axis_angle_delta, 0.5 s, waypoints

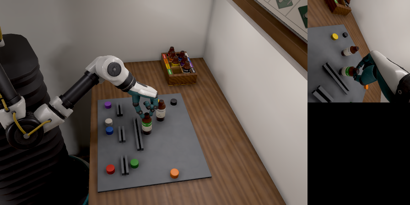R 408 -385 104, -5 -32 -95, 99 -17 0, 8, tips 15 28 124, 16 60 125, 6 43 74, -10 40 66, -22 39 59. Base. Camera 59 -920 735, 43 61 -67, 83 -55 3

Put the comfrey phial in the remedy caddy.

position: 0.0 0.0 1.6; rotation: 0.05 0.00 1.00 1.0; gripper: 0.0; thumb: 0.1 1.4 -0.3; index: 0.2 -1.2 -0.4; middle: 0.0 0.0 -0.5; ring: 0.0 0.0 -0.5; little: 0.2 0.1 -0.5
base: 0.0 0.0 0.0
